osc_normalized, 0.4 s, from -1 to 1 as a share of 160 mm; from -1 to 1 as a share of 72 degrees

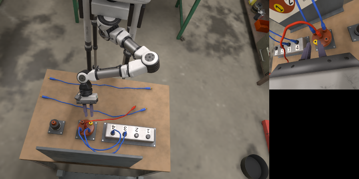R 722 -43 146, 70 20 -68, 4 -97 -24, 22. Base. Camera 1092 66 1256, -45 11 -88, -7 98 16

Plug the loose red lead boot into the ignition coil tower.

[-0.291, 0.368, 0.001, 0.350, 0.233, -0.036, 0.54, 0.000, 0.000, 0.000]
